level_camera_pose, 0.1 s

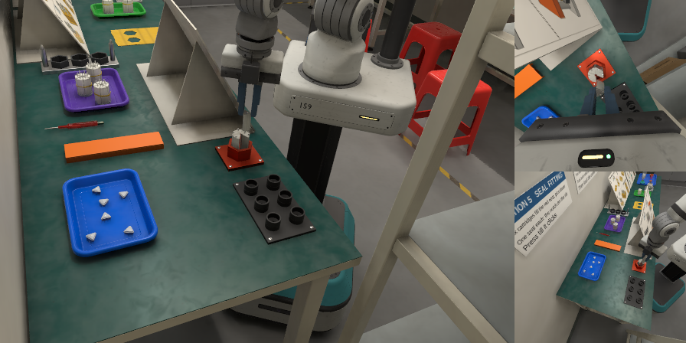R 25 447 756, -1 100 -1, 100 1 -10, 14. Camera 579, 6 62 78, 100 -10 0
R506612439499600499600501490014

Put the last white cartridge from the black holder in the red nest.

R506614439499600499599501490011
